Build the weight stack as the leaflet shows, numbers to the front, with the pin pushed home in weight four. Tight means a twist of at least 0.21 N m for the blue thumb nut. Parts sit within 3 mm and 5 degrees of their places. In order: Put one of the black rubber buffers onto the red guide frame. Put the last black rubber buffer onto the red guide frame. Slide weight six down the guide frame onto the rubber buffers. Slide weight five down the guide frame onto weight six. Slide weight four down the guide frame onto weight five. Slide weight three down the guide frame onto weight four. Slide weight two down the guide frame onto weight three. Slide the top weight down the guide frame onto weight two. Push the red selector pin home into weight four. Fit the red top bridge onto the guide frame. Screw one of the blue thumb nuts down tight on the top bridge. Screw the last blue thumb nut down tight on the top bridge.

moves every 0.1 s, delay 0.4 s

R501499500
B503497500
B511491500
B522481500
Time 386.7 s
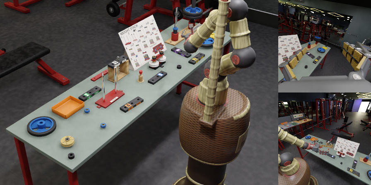C535 R595750796524506597593470479132e618669672

B532473500
B539466500
B542463500
B542463500
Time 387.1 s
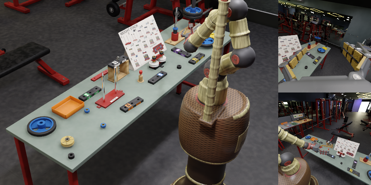C535 R594749799524506597593471479132e617669677

B539466500
B533471500
B524479500
B513489500
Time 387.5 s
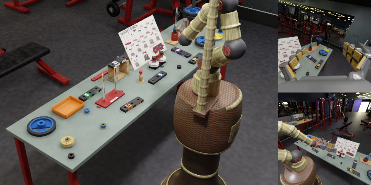C535 R587750823524506597593470479132e611669699

hold
hold
hold
hold
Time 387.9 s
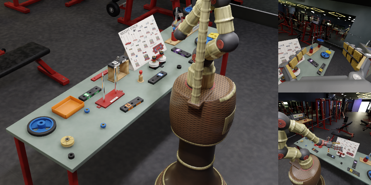C535 R584750837524507597593470479132e607669711

hold
hold
hold
hold
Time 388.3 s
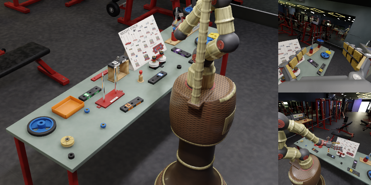C535 R584750835524506597593470479132e607669712

hold
hold
hold
hold
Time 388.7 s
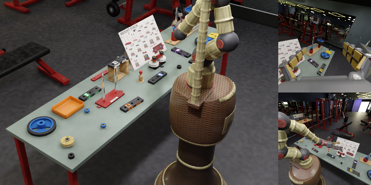C535 R583750836524506597593470479132e607669712

hold
R499501511487498505460
R496501522475495509460
R493498526471488509460
R492500523474483506500
R496499514483486503500
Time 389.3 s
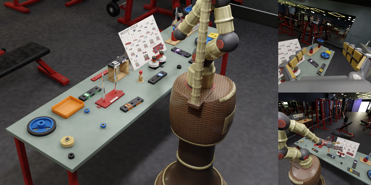C535 R583751837523513596594471481132e607667711

R500499505493494501460
R501500499498499500460
R501499498500500500460
R502498499500500500460
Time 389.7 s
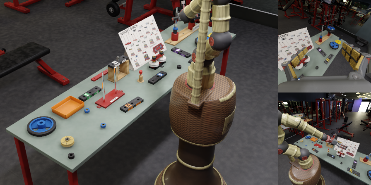C535 R580750847504546589597477508119e604661703

R501499501499499500466
R501499502497498500500
R500499502496497500500
R501499502496497500500
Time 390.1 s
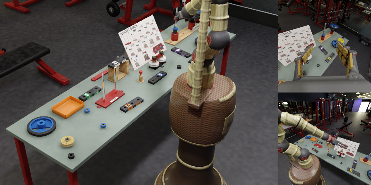C535 R580750847503547588597477509090e604661703

R501499502495496500500
R501499502495496501500
R500499503495496501500
R500499502495497500500
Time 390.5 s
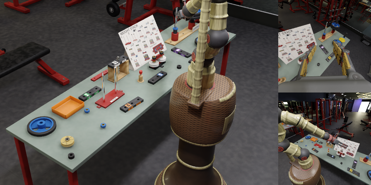C535 R580751847500552586596477514058e603659704

R501499502496497500500
R501499502496497500500
R500498502496496500500
R498496503496496501500
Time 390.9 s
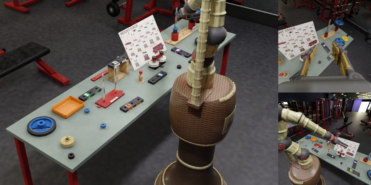C535 R580751849495558581595479521058e601654707

R498498503495496501500
R500501504490493499500
R499503508480486496500e494496529
R499502510473481492500
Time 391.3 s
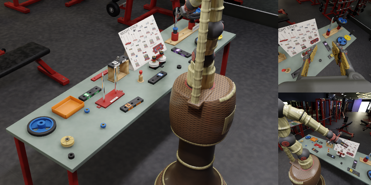C535 R579751850490563577594481527058e599650711

R503509507469477487500
R509505509473475484500
R504511508481475486500
R499513505489476488500
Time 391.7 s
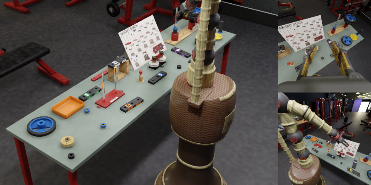C535 R576753852480576562588486545058e598647721

R498512502494476488500
R499513500498475488500
R499515501501474489500
R500517502503474491500
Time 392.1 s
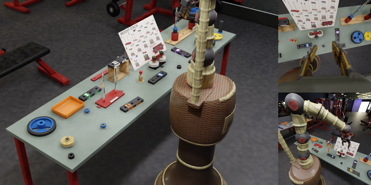C535 R578757857483594530564488576058e596648741

R500519502503474492500
R500519500503473492500
R500519500502473492500
R500519499500473491500
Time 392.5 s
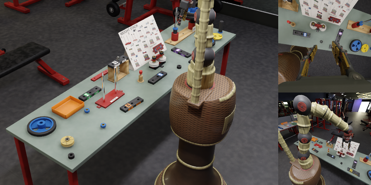C535 R577764858489596524530480593058e595650749

R501520499498473490500
R501521498497473489500
R501522498498473488500
R501521498500473486500
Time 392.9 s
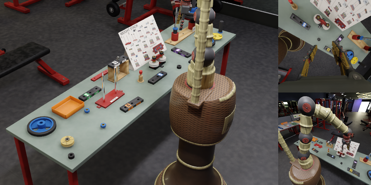C535 R577773858492597522489477597058e594651755

R501521498502474484500
R502521498505475483500
R502520498508476482500
R502518498510479482500
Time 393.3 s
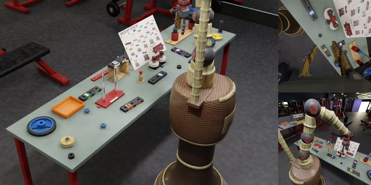C535 R578783858502598517450486585058e591653763

R501512499511484484500
R500507499509490489500
R500502499505495495500
R501499499
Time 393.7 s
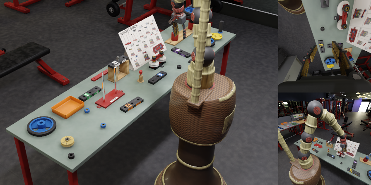C535 R578792859519593530422496562058e586655765

hold
hold
hold
hold
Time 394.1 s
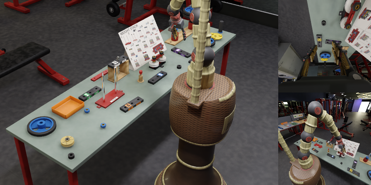C535 R578794859525589539416500554058e584655766

R500497498
R500496497
hold
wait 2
R501499499
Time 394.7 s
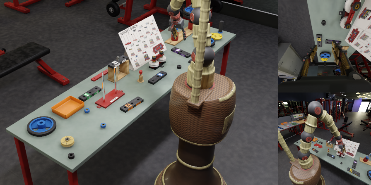C535 R578794859525589539416500554058e584655765

R501502499e498504503
R500507498e498510502
R500513498e498516502
R500517498e499520502
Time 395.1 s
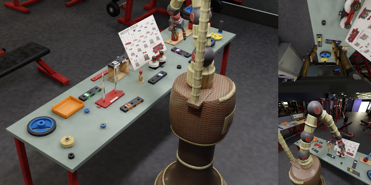C535 R578794858525589539416500554058e584655765

R501522499e498523504
R501525499e497525506
R500523499e498524504
R500521498e498523502
